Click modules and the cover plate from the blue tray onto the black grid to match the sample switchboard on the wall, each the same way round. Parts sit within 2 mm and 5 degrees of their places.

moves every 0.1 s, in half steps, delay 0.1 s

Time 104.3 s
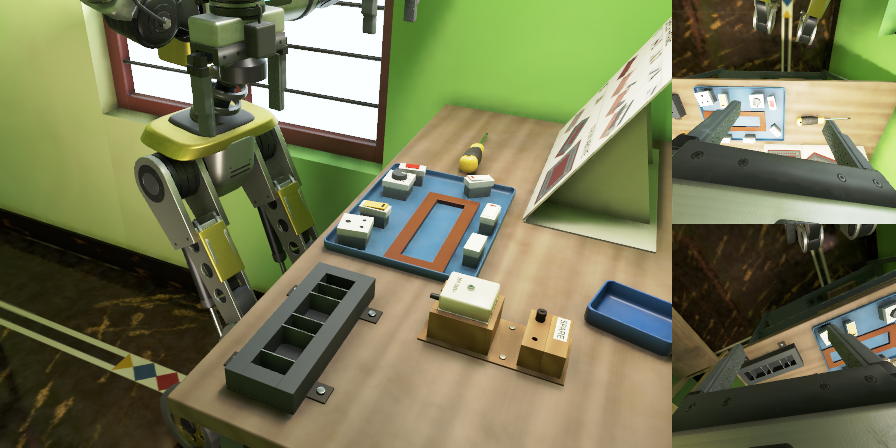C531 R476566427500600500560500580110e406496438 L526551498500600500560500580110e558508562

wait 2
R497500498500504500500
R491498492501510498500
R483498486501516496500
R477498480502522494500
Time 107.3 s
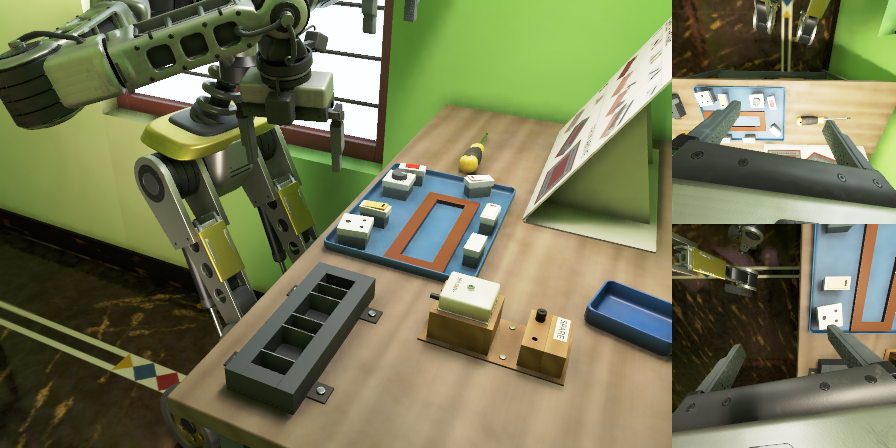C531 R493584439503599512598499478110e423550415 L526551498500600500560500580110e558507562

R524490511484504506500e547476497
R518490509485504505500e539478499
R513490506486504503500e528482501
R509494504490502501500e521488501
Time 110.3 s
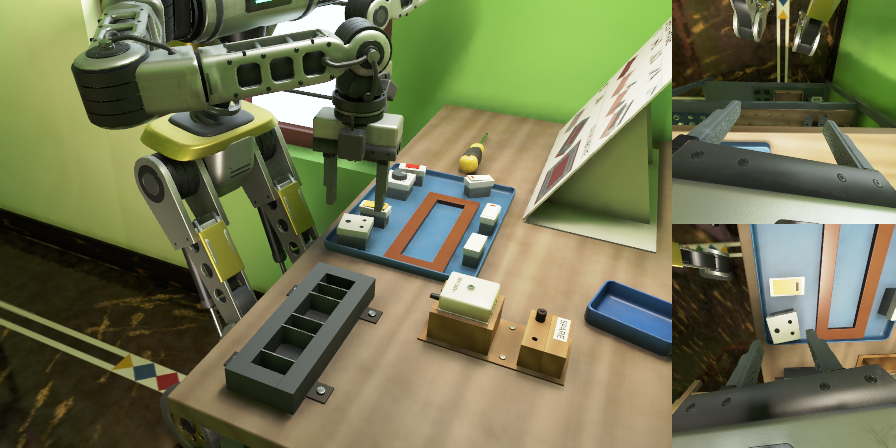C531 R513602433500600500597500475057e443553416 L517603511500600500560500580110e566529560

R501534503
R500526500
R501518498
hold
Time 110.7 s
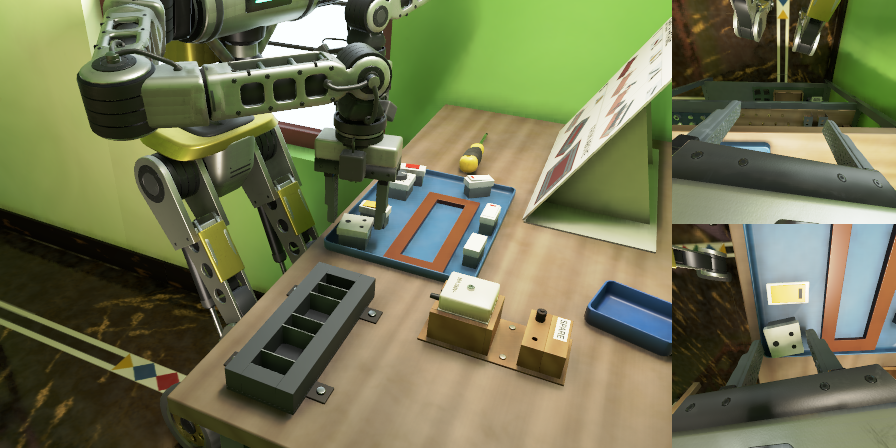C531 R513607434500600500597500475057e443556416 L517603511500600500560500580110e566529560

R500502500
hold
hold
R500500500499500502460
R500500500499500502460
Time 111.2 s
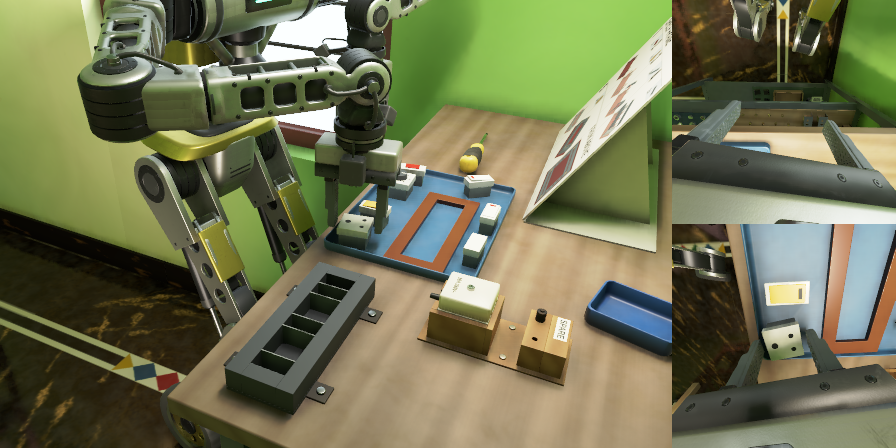C531 R513608434500600500597500475044e443556416 L517603511500600500560500580110e566529560

R500500500500500500460
R500500500500500500490
R499496502500500500490
R499486502500500500490e497486498
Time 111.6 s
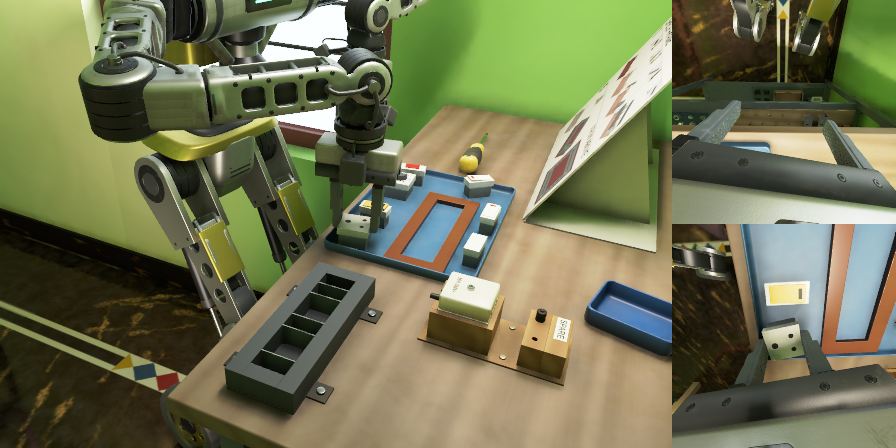C531 R513607434500600500597500475043e443556416 L517603511500600500560500580110e566529560

R500472500
R501462498 L499500502
R500460500
R500464500
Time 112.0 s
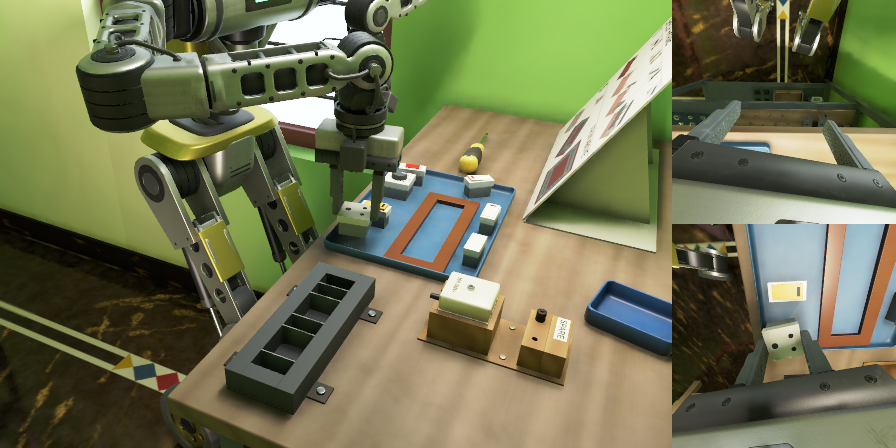C531 R513600434500600500597500475043e443552416 L517603511500600500560500580110e566529560

R500474500
hold
hold
hold
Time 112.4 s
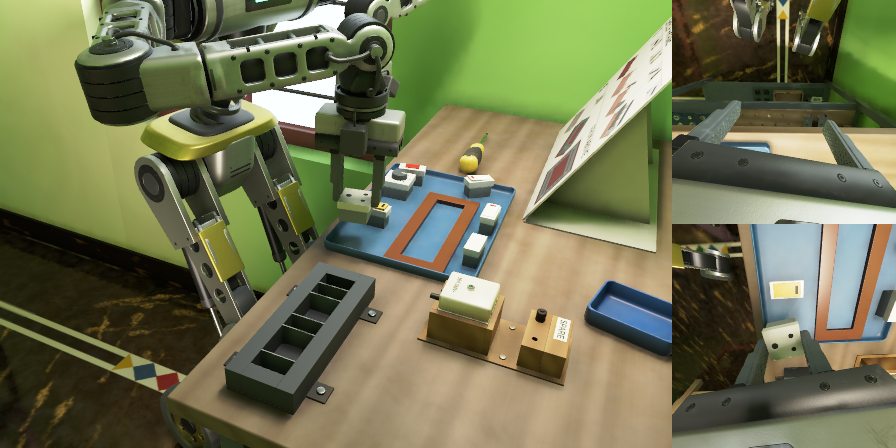C531 R513597434500600500597500475043e444551416 L517603511500600500560500580110e566529560

R497490491500494500500
R492482480500488500500
R490484475500480500500
R491492477500472500500
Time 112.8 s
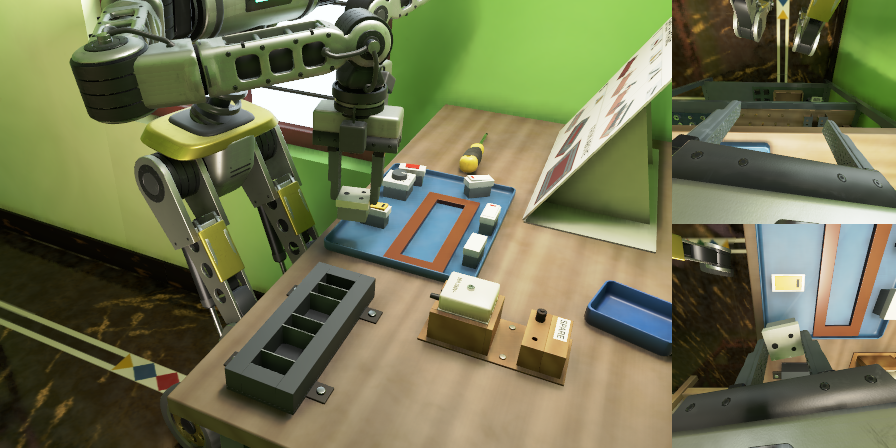C531 R512595430500600500599500483043e442550416 L517603511500600500560500580110e566529560

R492494480500466500500
R492494480500462500500
R493496481500462500500
R493496481500462500500
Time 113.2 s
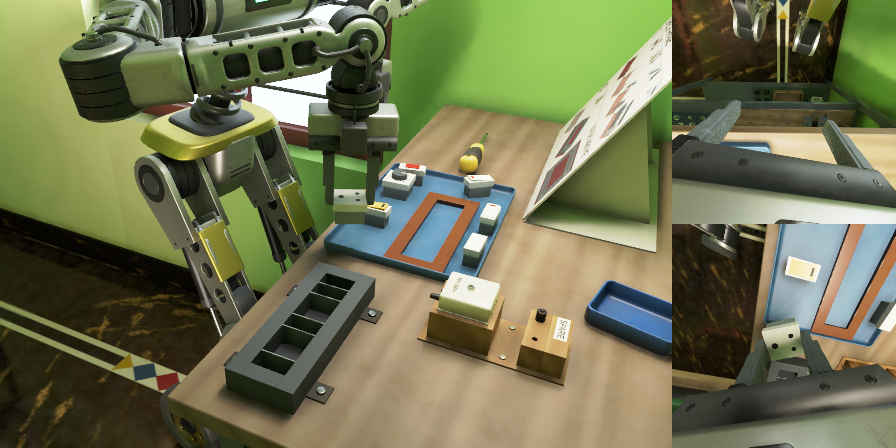C531 R510594426500600500599500514043e440549415 L517603511500600500560500580110e566529560

R493496481500462500500
R493496481500462500500
R492496483500462500500
R493496481500462500500
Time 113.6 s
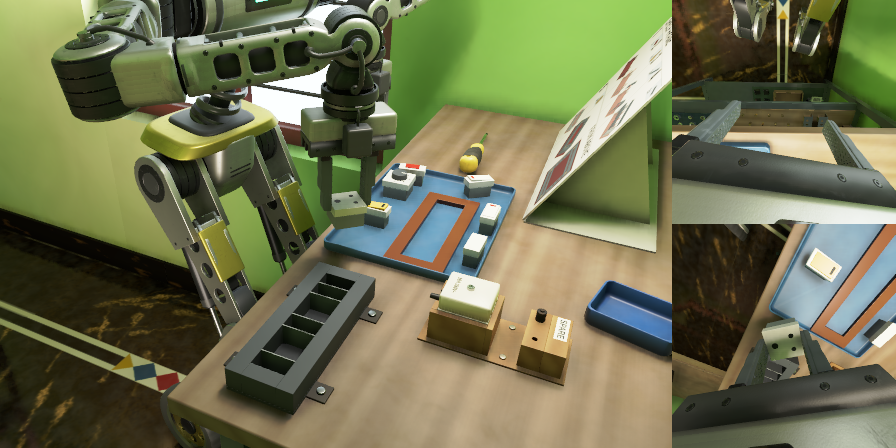C531 R508593422500600500591500541043e438549415 L517603511500600500560500580110e566529560

R493496481500462500500
R493496481500462500500e494490498
R493496481500462500500
R494496480500464500500
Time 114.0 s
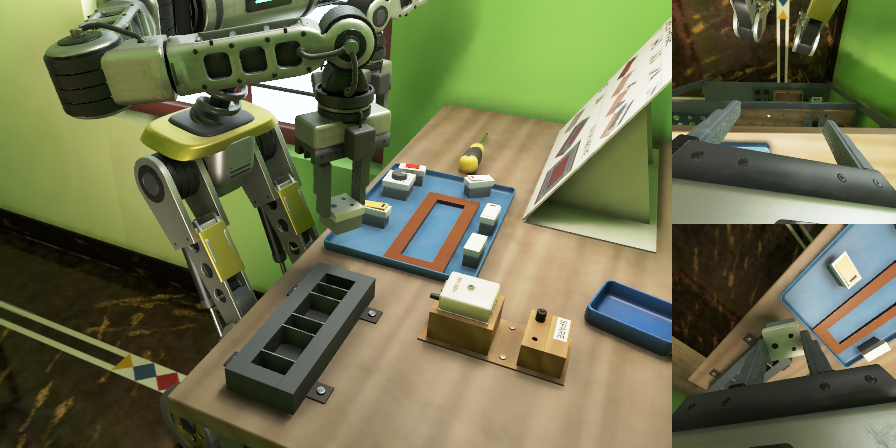C531 R507592418500600500579500562043e436548415 L517603511500600500560500580110e566529560

R494496480500464500500
R493498481500462500500
R495498482500462500500
R496496481498462499500
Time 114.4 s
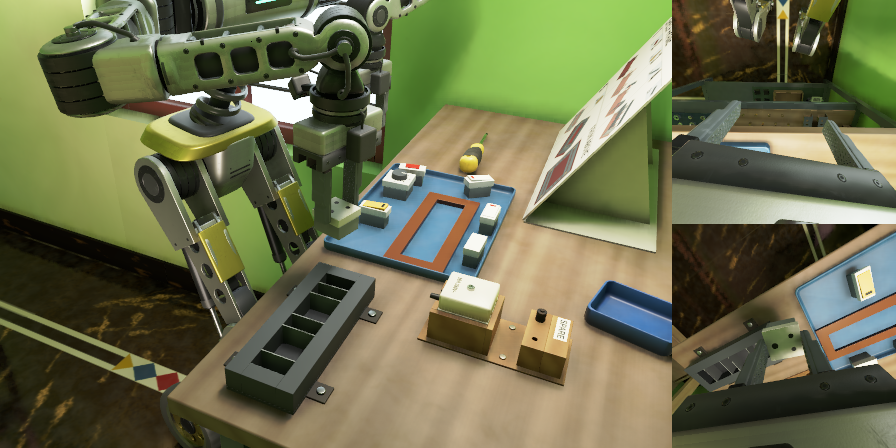C531 R506591414500600501559500581043e435548415 L517603511500600500560500580110e566529560

R496496481498462499500
R496496481500462500500
R496496481500462500500
R496494481500462500500
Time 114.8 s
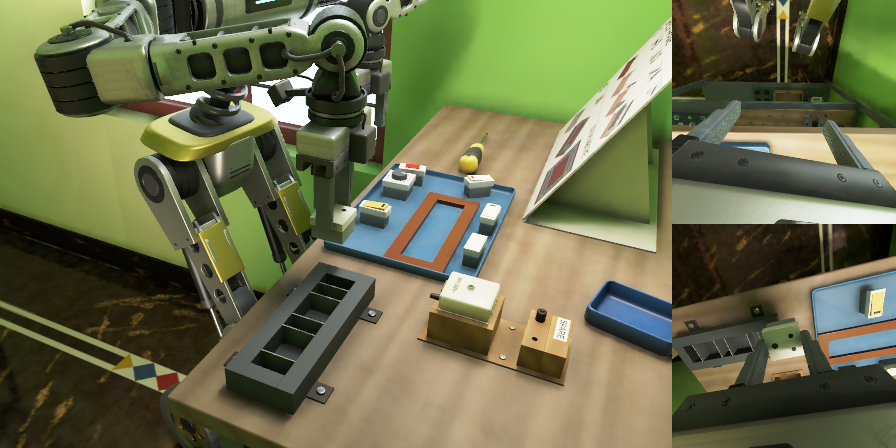C531 R505591410500600500534500594043e434548415 L517603511500600500560500580110e566529560

R496494481499462502500
R499496480499462502500
R499496480500462500500e503492499
R499494480500462500500e498490499
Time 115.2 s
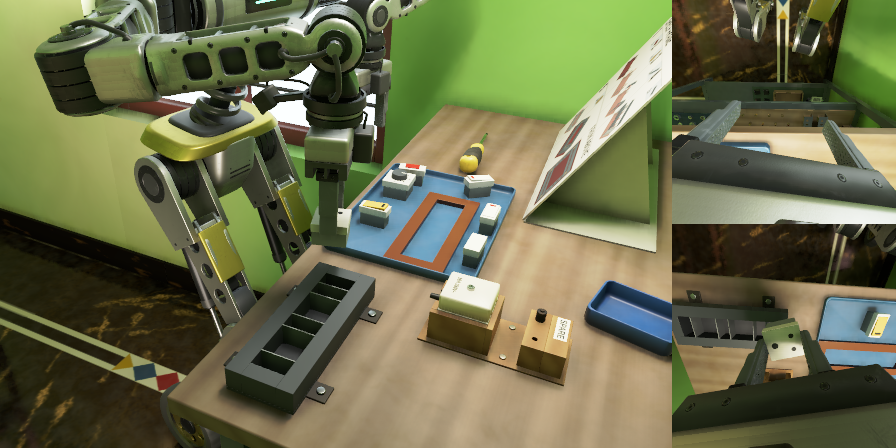C531 R505590406500600500506500600043e434547415 L517603511500600500560500580110e566529560

R498494482500462500500
R498496482500462500500
R499496480500462500500
R497494479500464500500
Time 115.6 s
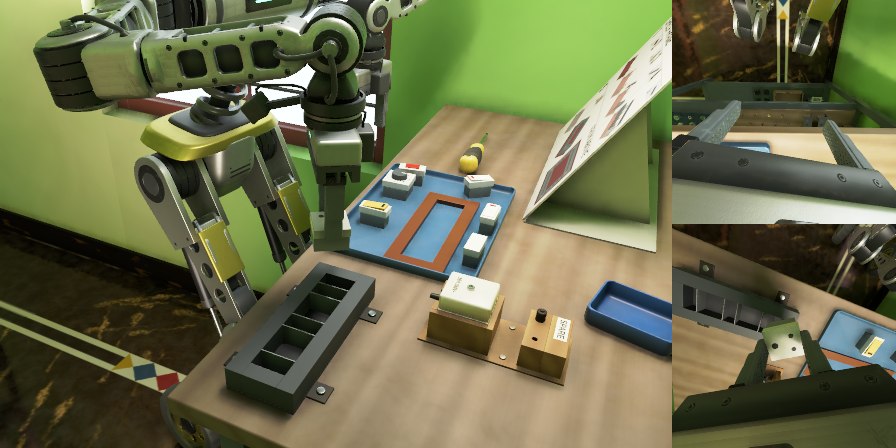C531 R504589401500600500478500598043e434546415 L517603511500600500560500580110e566529560

R496494481500464500500
R498496482500462500500
R498496482500462500500
R497496479500462500500
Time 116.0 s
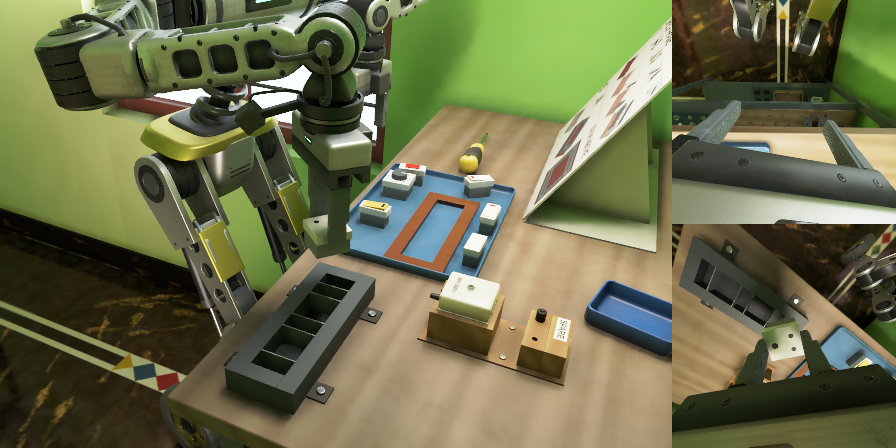C531 R503588397500600500453500588043e435546415 L517603511500600500560500580110e566529560

R496496481498462499500
R496496481498462499500
R496496481500462500500
R496498481500462500500
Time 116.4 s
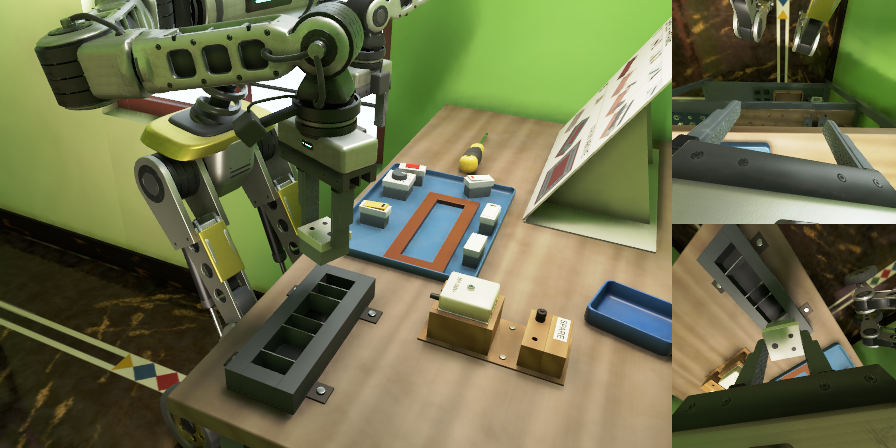C531 R502587393500600500430500572043e435546415 L517603511500600500560500580110e566529560

R496498481500462500500
R494498480500464500500e499492502
R494500480500466500500
R495506478500472500500
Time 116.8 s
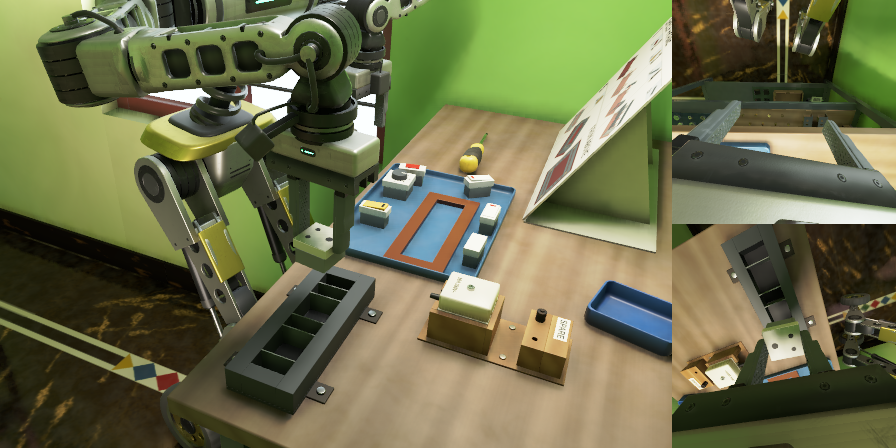C531 R501587388500600500412500548043e435545415 L517603511500600500560500580110e566529560

R497516483500480500500
R498524492500490500500
R498518496
hold
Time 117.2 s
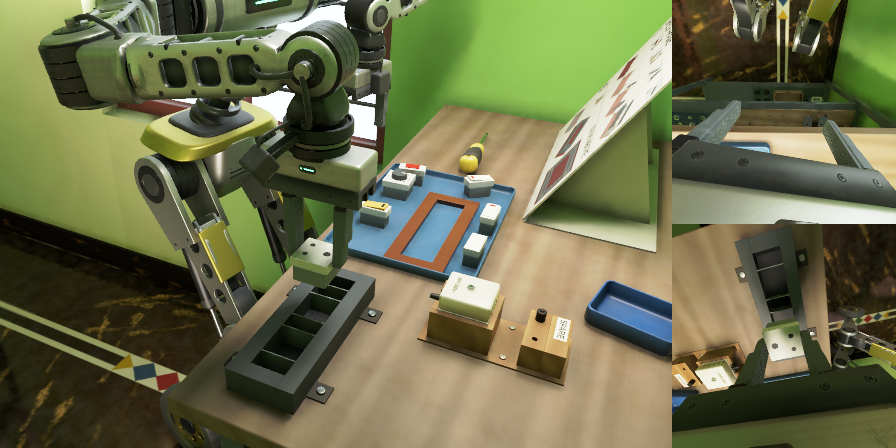C531 R501590386500600500409500542043e435546415 L517603511500600500560500580110e566529560

hold
hold
R502516501500498500500
R502534501
R500542500
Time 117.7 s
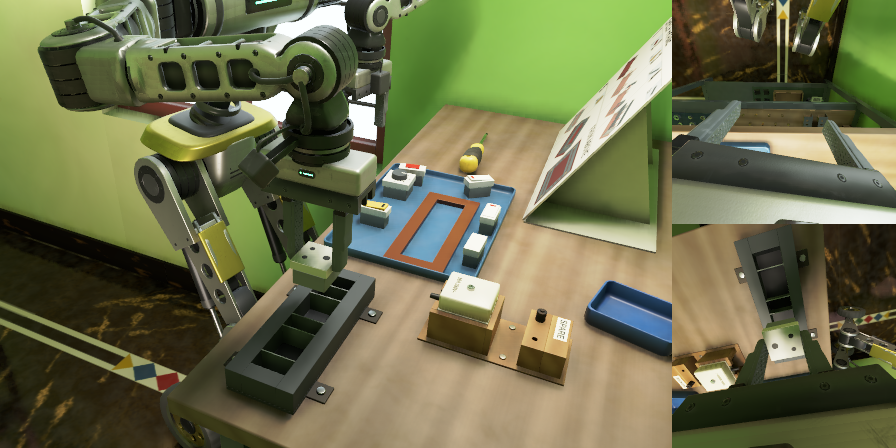C531 R501593387500600500409500541043e435547415 L517603511500600500560500580110e566529560

R500536500
R500528500
R500520500
R500516500
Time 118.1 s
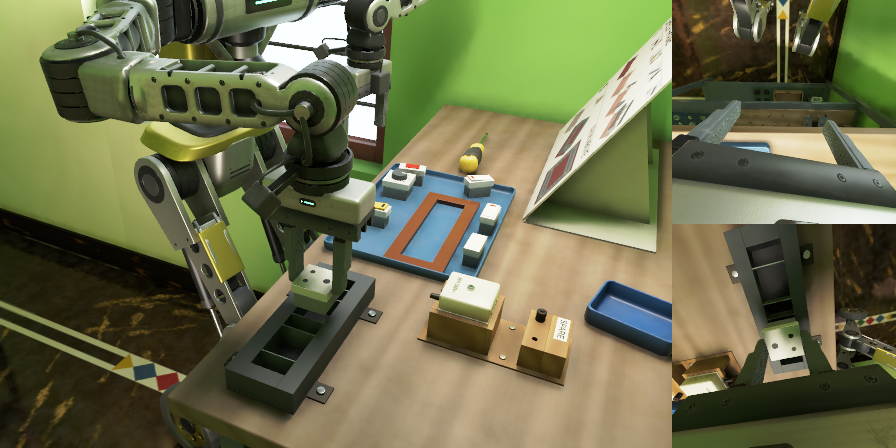C531 R501600386500600500409500541043e435550415 L517603511500600500560500580110e566529560

R500514500
R500516500
R500516500
R500516500
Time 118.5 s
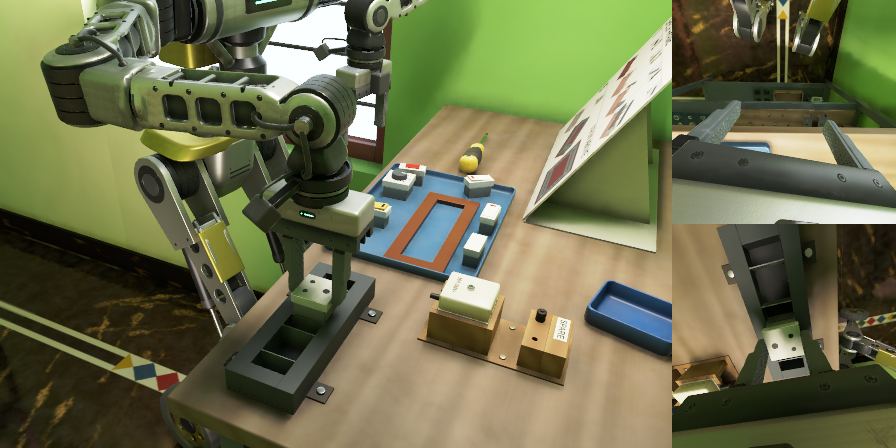C531 R501603386500600500409500541043e435551415 L517603511500600500560500580110e566529560

R500516500
hold
hold
hold
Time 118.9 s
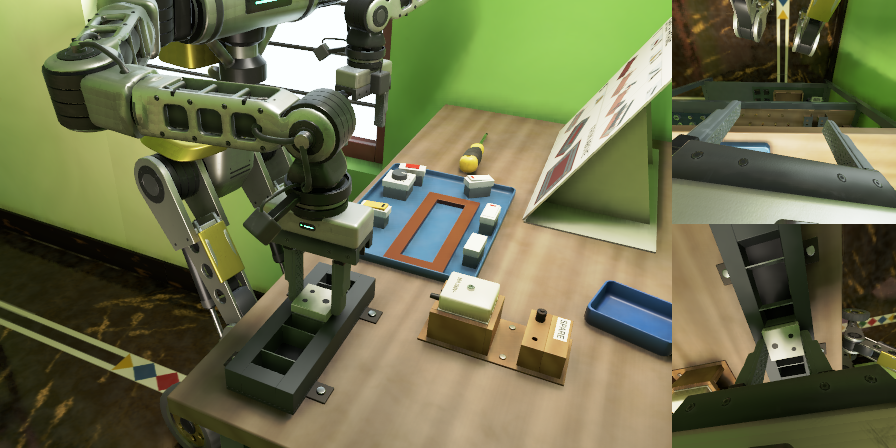C531 R501606386500600500409500541043e435552415 L517603511500600500560500580110e566529560

R502510501
R502518501
R500524500
R500530500
hold
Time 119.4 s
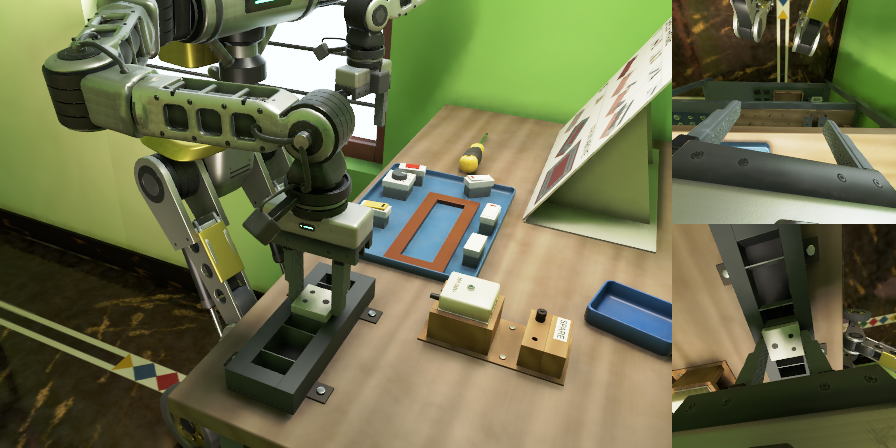C531 R501606386501600500409501542043e435552415 L517603511500600500560500580110e566529560

hold
R500522500
R500512500
R500504500
R500498500500500500500
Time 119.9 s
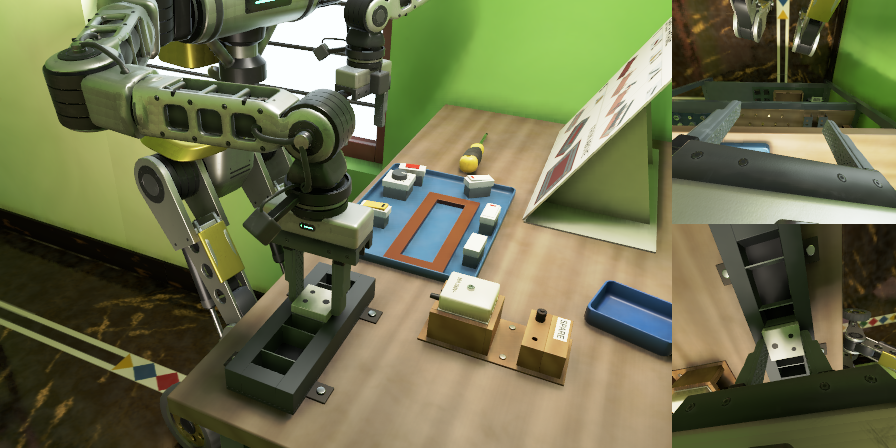C531 R501606386500600500409500542043e435553415 L517603511500600500560500580110e566529560

hold
Re497490501
hold
R500498500
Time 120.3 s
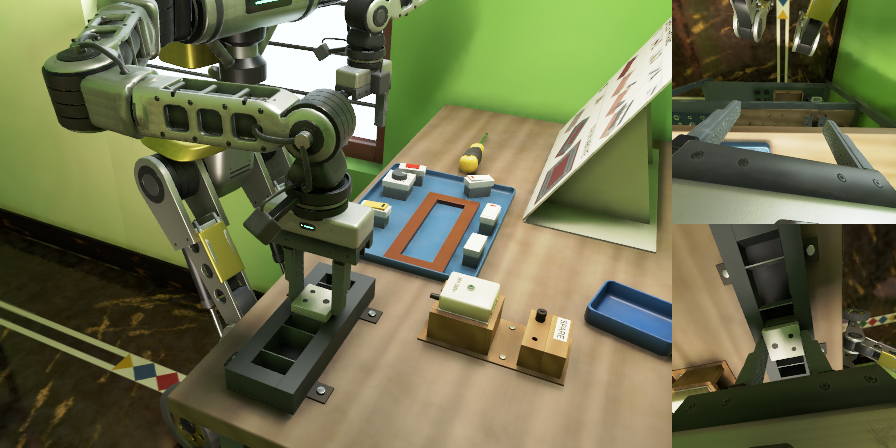C531 R501605386500600500409500542043e435551415 L517603511500600500560500580110e566529560

hold
hold
R500496500 L500500500
hold
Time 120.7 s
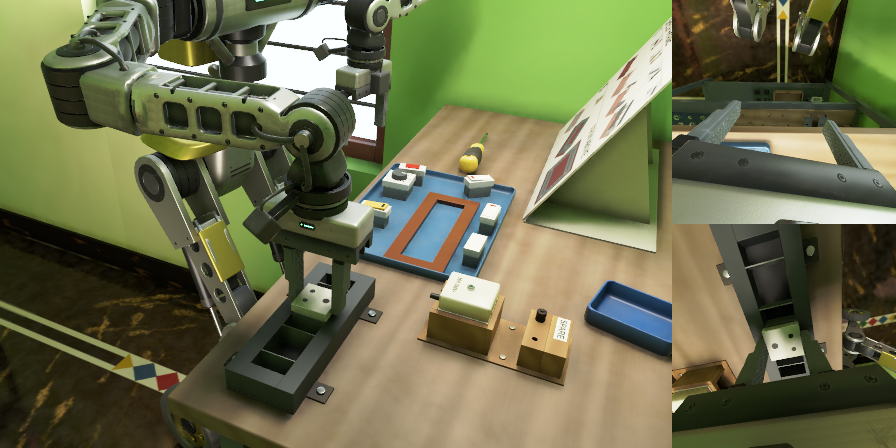C531 R501605386500600500409500542043e435551415 L517603511500600500560500580110e566529560

hold
hold
R500514500
R502528501
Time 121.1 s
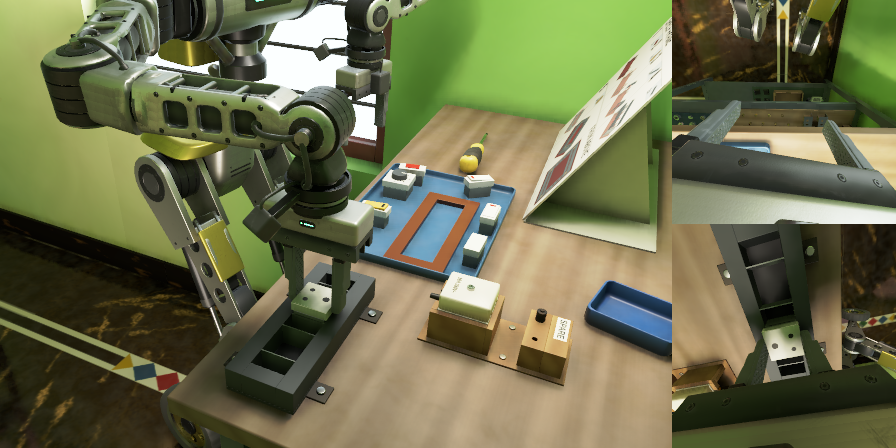C531 R501606386500600500409500542043e435551415 L517603511500600500560500580110e566529560

R500530500
R500538500
R500540500
R500536500
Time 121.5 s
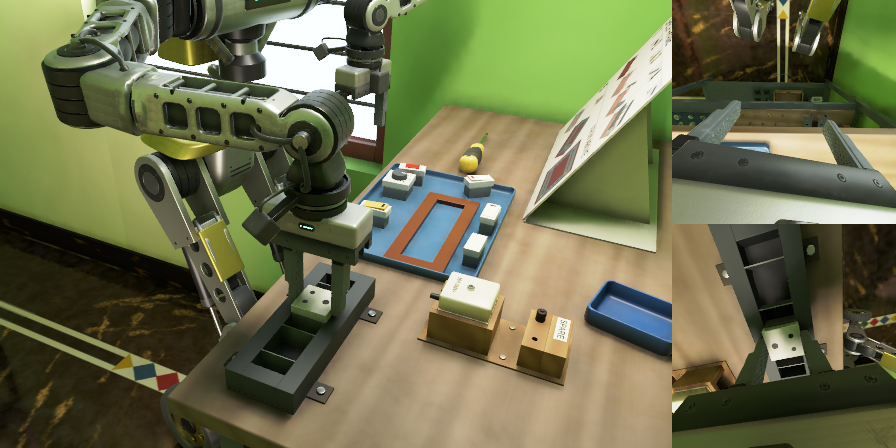C531 R501606387501600499409501542043e435552415 L517603511500600499560500580110e566529560

R500526500
R500512500
R500504500
R502496501
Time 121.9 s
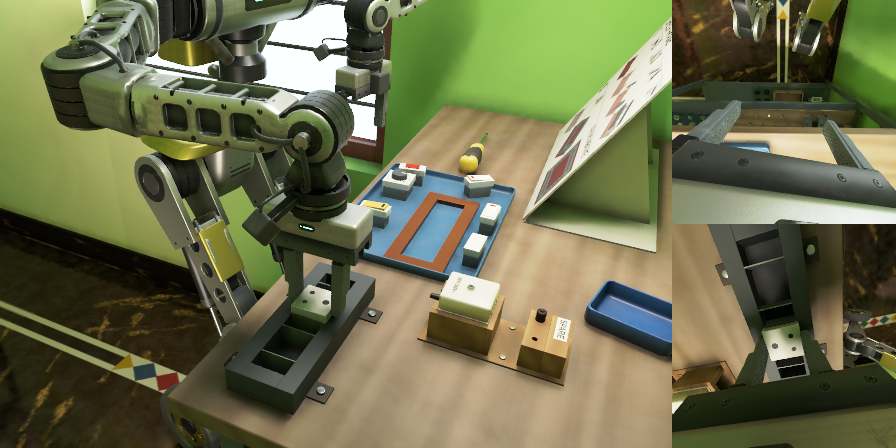C531 R501606387501600499409501542043e434552415 L517603511500600500560500580110e566529560

R502494501
hold
hold
R502494501502500501510
R502494501502500501508
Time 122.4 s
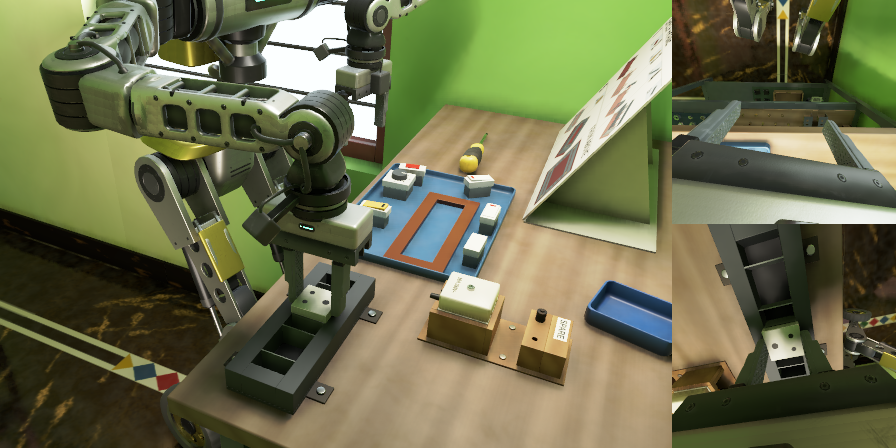C531 R501606387501600499409501542043e434552415 L517603511500600500560500580110e566529560

hold
hold
R498492499
R500470500
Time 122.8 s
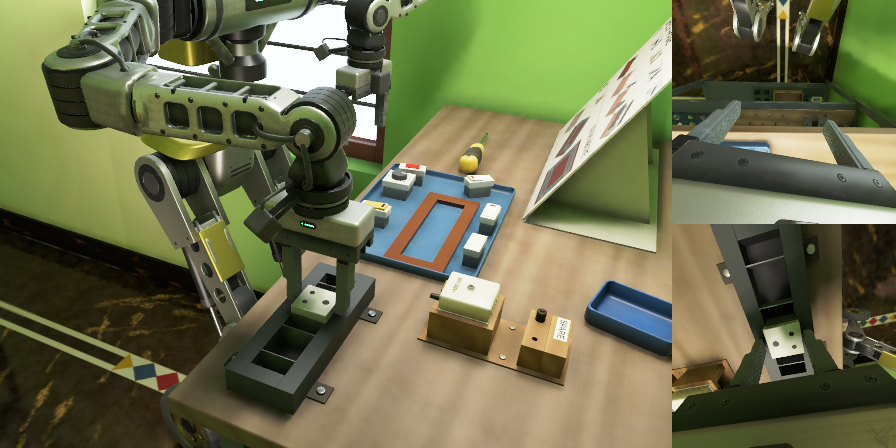C531 R501605387500600500409500542051e435551415 L517603511500600500560500580110e566529560

R505452515500498500500
R511444538
R518446560500496500503
R523456577500496500500
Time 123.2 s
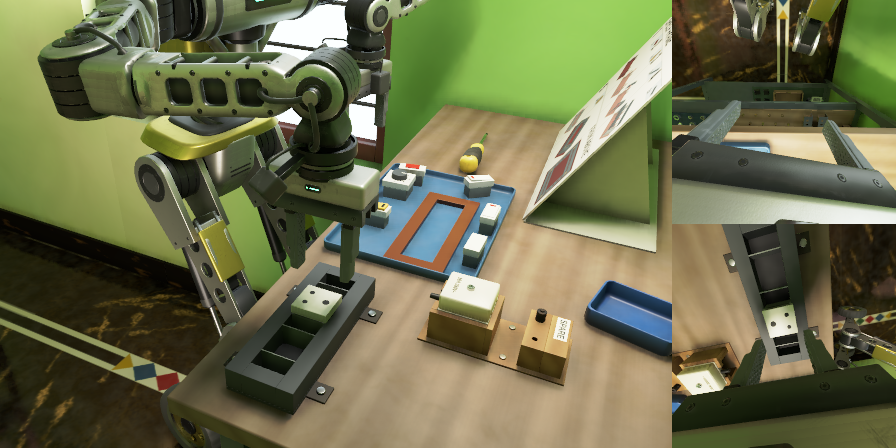C531 R503594394500600500408500540054e435548415 L517603511500600500560500580110e566529560

R527466590500494500500e512484500 Le498500499
R530474596
R535480597500494500503
R539488595502494501500
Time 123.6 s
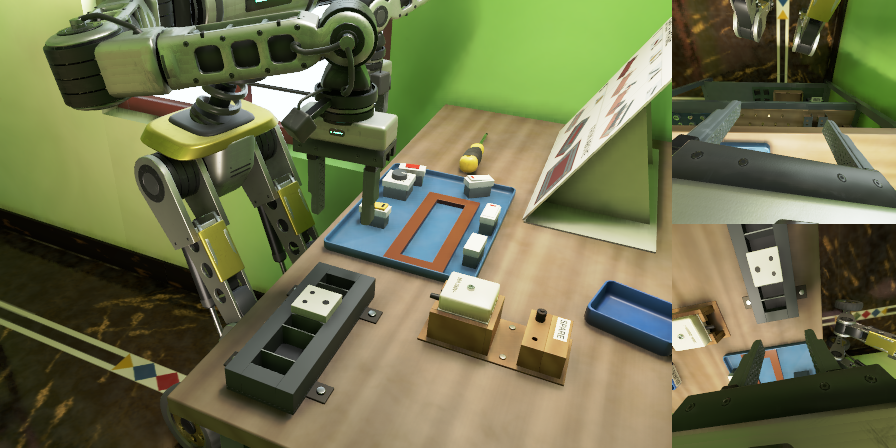C531 R511587416500600499407501536057e439546415 L517603511500600500560500580110e566529560

R541496594502494501500
R541502594500494500500
R541506594500494500500e554500512
R541508594500494500500e558498517
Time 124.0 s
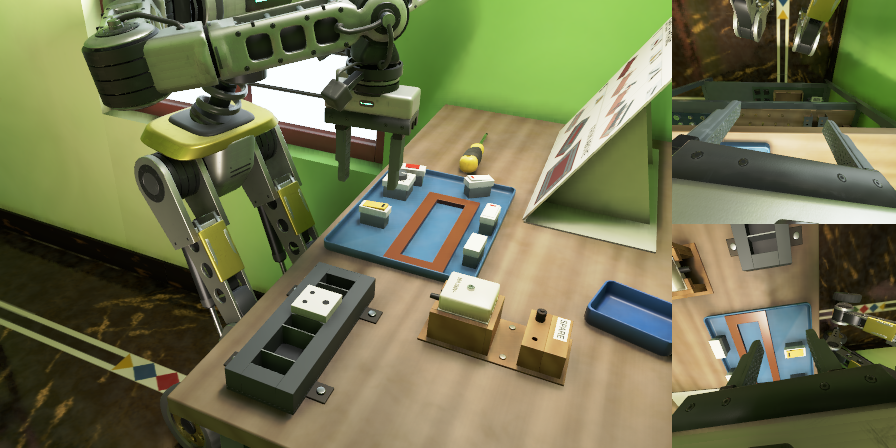C531 R519588434500600499405500533057e450546417 L517603511500600500560500580110e566529560

R541510594502494501500e561500521
R540512596503494499500e563504524
R540514593501494498500e566504531
R540516593500494500500
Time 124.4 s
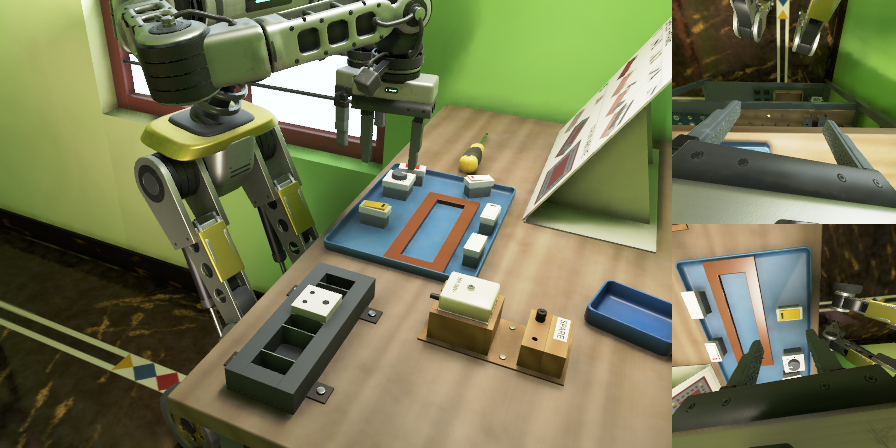C531 R528590456500600500404500528057e463546423 L517603511500600500560500580110e566529560

R539518595500496500500
R537522593500496500500
R534522587501496498500
R530522575501496498500
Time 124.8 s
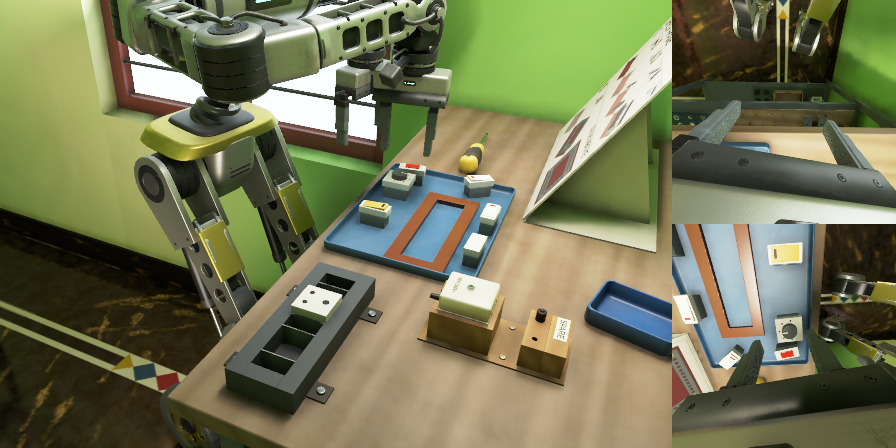C531 R535594473500600500403500525057e477548432 L517603511500600500560500580110e566529560

R522522555
R514524533
R506520516
hold
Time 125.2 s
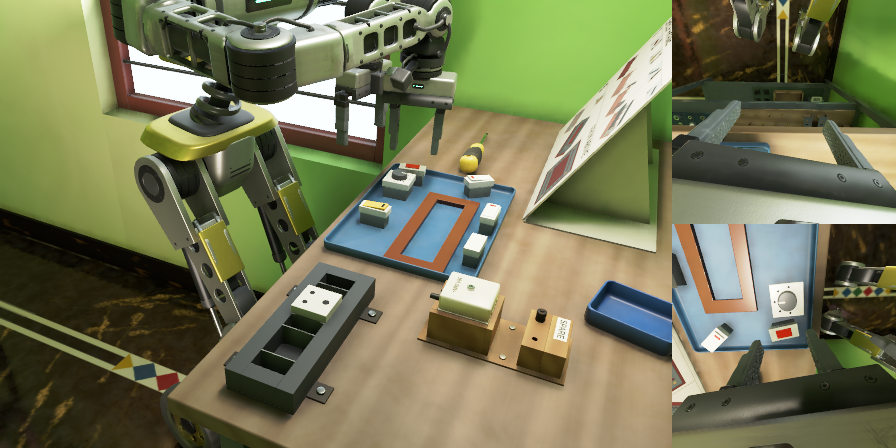C531 R538599482500600500403500524057e482551437 L517603511500600500560500580110e566529560

R500502500
hold
hold
R500514500
R502528501
